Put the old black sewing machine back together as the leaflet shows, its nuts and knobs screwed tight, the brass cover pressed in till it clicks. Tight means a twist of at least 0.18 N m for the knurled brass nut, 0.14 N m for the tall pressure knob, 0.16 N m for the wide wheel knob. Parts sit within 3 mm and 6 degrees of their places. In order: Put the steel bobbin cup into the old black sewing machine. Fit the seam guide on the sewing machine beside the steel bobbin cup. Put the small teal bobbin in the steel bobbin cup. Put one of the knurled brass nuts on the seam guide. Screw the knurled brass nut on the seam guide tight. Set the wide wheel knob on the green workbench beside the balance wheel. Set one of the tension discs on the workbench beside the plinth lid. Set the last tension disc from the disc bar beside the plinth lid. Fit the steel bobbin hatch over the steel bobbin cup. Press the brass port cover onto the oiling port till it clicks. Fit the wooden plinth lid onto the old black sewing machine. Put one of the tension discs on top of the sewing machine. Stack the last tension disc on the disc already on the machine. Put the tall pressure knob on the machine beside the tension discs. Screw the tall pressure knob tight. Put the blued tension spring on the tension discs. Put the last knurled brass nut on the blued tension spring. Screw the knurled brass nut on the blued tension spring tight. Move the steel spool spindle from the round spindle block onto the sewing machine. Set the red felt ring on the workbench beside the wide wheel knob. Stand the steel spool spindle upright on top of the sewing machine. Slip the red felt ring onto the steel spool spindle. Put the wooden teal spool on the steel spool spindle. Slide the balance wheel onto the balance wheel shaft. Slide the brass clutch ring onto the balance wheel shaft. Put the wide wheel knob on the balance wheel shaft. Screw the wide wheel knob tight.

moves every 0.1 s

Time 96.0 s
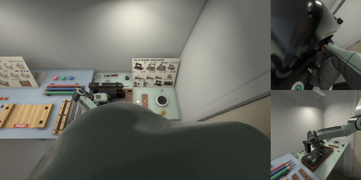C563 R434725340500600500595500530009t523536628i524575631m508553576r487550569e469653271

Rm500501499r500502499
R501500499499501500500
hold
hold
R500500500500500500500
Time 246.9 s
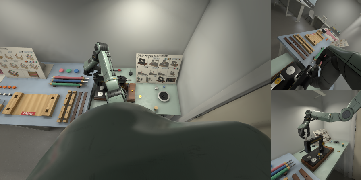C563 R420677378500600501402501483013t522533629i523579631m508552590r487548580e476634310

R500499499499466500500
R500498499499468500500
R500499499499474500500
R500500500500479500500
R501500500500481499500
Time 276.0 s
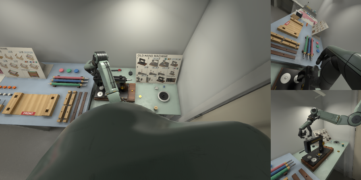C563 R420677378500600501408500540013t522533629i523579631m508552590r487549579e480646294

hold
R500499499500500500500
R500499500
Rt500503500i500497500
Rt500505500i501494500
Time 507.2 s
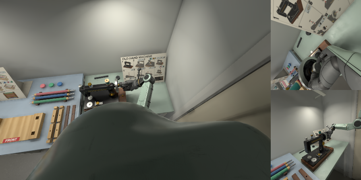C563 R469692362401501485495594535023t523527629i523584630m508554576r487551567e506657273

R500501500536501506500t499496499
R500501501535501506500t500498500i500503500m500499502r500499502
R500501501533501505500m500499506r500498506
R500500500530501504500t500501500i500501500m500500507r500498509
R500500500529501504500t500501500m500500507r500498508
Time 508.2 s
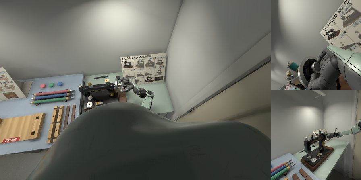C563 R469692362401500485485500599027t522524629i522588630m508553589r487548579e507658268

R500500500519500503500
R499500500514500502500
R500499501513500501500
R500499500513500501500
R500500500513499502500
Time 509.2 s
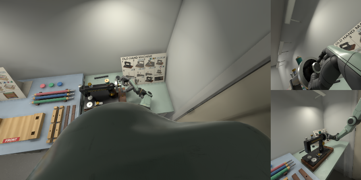C563 R469692363401500486488450586027t522524629i522588630m508553589r487548580e512649290

hold
hold
R500500501498500499500t500503500i500498500
Rt500505500i500495500
R500500499498501499500t500505500
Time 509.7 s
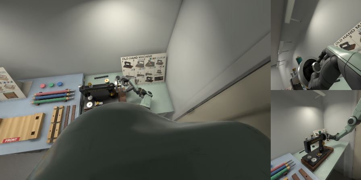C563 R469692363401500485487451586024t522526629i522586630m508553589r487548580e512650290

R500500499497501499500t501500500i500495500
R500500500494500499500t500498500i500500501
R500500500491500499500t500500499i500498499
R500500500486500498500t500504499i500496498m500500496r500500497
R500500499481501498500t501507499i501494498r500500496
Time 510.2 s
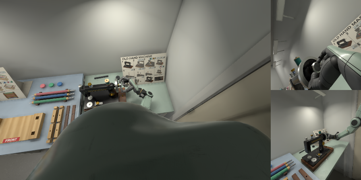C563 R469692363401501485486465593021t522527628i523582630m508553588r487548579e510654280

R500500499480501498500t501506499m500500496
R500500499480501497500t501506499i501495499m500500496r500500497
R501500500479500497500m500500496r500500497
R500500500477500497500m500500496r500500497
R500500499474501497500m500500496r500501497
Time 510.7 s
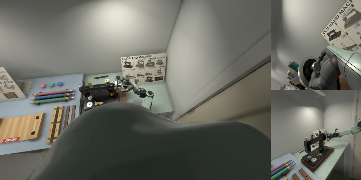C563 R469692362401501485485501599019t522529629i523581630m508553582r487548573e506658267

R500499499472501496500m500500496r500501497
R500499500472500496500
R500500500471500496500m500501497r500501497
R500500500470500496500
R500499500469500496500
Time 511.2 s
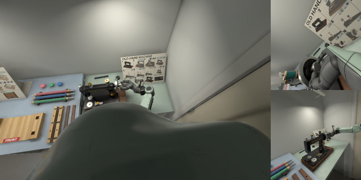C563 R469692362401500486489558581019t522529629i523582630m508554576r487550568e505659263

R500499500468500496500i500494498r500502499
R500499500466499495500
R500499501464499495500
R500500501462499495500
R500499500458499494500
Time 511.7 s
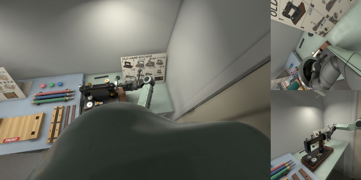C563 R469691362401500486496596528019t522529629i523582630m508554576r487552567e507657274

R500499501456499494500
R500500501470499495500
R500500501488499498500
R500500500
hold
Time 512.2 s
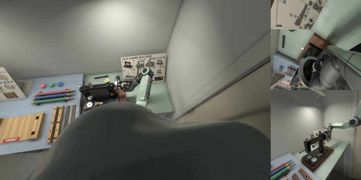C563 R469691362401501487503599484019t521529629i523581630m508554576r487552567e508652286

Ri501495498
R500500501501499500500t500502499i500498499
R500500501502500500500t499500500i500501500
R500501500504500501500t500499500
R500501500508499502500
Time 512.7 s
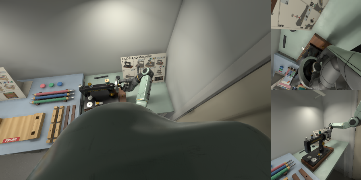C563 R469691362401501486503599488021t521528629i523583631m508554576r487552567e508652285

R500501500521499504500t500498500i500501500
R499501500536500505500t500497500i500502500
R499501499541500506500t499495500i499505499m500499503r500499502
R500501499539500506500t500496499m500499507r500498506
R500501500537501506500t501499499i500503500m500500507r500499506
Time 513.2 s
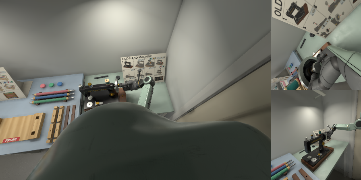C563 R469692362401501485494589546028t521523629i522588630m508553579r487551570e506658271

R500501501535501505500m500500507r500499507
R500501501533501505500m500500507r500499506
R500500500532500505500t500501500r500498505
R500500500530500505500m500500503
R500501501528501505500
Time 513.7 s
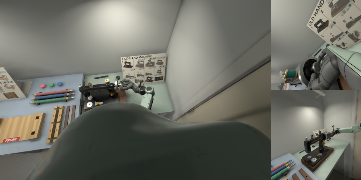C563 R469692362401501485487548587028t522524628i522589630m508553588r487548579e505659263

R500501501528501504500
R500500501523500503500
R500500500512500502500
hold
hold
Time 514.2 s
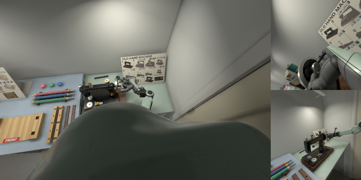C563 R469692362401500486486512598027t522524628i522589630m508553589r487548579e506659265

hold
hold
Rt500503500i500497500
R499500499t500505500i500495500
R499500499498500500500i500495500
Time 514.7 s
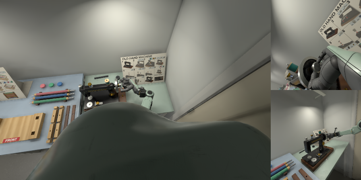C563 R469692362401500486486513598022t522527629i522585630m508553589r487548579e506659265

R500500500497500499500t500503500i501495500
R500499500495500499500t500498500i501495500
R500500500491500499500t500499500i500499500
R500500500482500498500t501502499i500498499m500500499r500500499
R500500499475500496500t501505499i500497498m500500496r500500496
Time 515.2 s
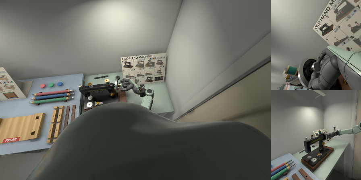C563 R469692362401500486486530594021t522527629i523582630m508553589r487548579e505659263

R500499499472500496500t501506498i501496498
R500499499470500496500t501506498i501494498m500500496r500500496
R501499500469500495500m500500496r500500497
R501499500469500495500t501505499m500500496r500500497
R501500500479500497500m500500496r500501497
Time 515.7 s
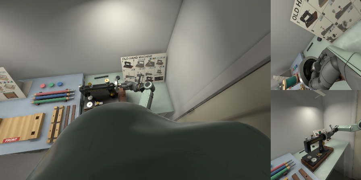C563 R469692362401501486492580560018t522530628i523581630m508553581r487548573e505659265

R501500501491499499500m500500496r500501497
hold
Rm500501497r500501497
Rt501505498i501494498
R501500501499500500500t501509497i501491497r500501498
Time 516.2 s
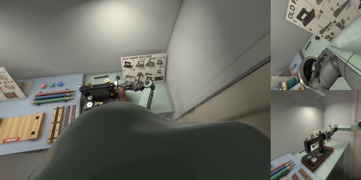C563 R469692362401501485492582556018t522530629i523581630m508554577r487550568e506658267

R501500501497500500500i501490497r500502499
R500500501493500500500t502510497i502489497m500500499
R501500500490500499500
R501500500489500499500
R500499501489499499500
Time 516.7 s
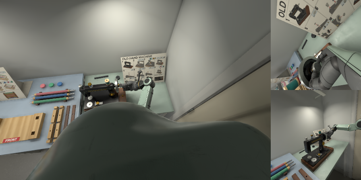C563 R469692361401501486494589545018t521530629i524581631m508554576r487552567e506658269

R500500501493499499500
hold
hold
R501500500492500499500
R501499500484500498500
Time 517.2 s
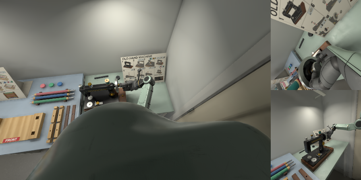C563 R469691362401501486497595532018t521530629i524581631m508554576r487552567e506657272

R500499500482499498500
R500500500483499498500
R501500500489500499500
Rt505510496
hold
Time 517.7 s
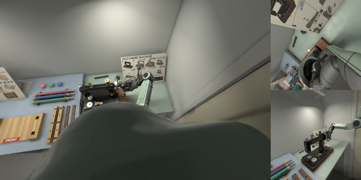C563 R469691361401501486499599513018t520530629i524580631m508554576r487552567e507655278

hold
hold
R500500500491500499500
R500500500483500498500
R501500500481499498500
R501499500482499498500
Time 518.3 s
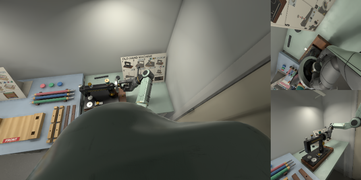C563 R469691361401501486501600498018t520530629i524581631m508554576r487552567e508653283

R501500500488500498500t507510496i500490496
hold
hold
R500500500499500501500t507508497i500492497
R500500501501500501500t502503499i500497499
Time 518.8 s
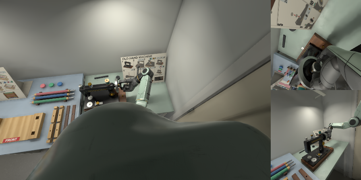C563 R469691361401501486503599486018t519530629i523581631m508554576r487552567e508652286

R501500502504500501500t498500500i501500500
R500501503509500502500t498499500i501500500
R500501502524499504500t499499500i501500500
R500501501537499505500t500499500
R500501499530500504500t500497500i500503500
